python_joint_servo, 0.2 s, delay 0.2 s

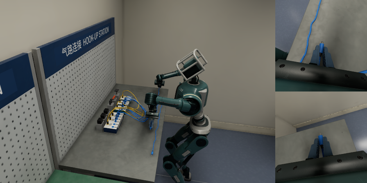R joints 110 90 -126 107 48 -89 -65, 347 -604 56, -1 -63 -78, -100 4 -2, 12. L joints 106 21 -126 120 92 -95 8, 336 206 50, -1 63 -78, 100 7 4, 11. Torso joints 351. Base. Camera 182 1665 1101, 17 -88 -44, -98 -20 3
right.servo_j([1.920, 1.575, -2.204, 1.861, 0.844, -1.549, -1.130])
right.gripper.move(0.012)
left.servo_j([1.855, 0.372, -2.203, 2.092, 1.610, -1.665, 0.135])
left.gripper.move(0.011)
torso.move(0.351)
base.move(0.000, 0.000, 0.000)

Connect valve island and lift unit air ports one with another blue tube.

right.servo_j([2.032, 1.519, -2.019, 1.812, 1.182, -1.670, -1.126])
right.gripper.move(0.000)
left.servo_j([2.020, 0.627, -2.071, 2.139, 1.674, -1.620, 0.044])
left.gripper.move(0.000)
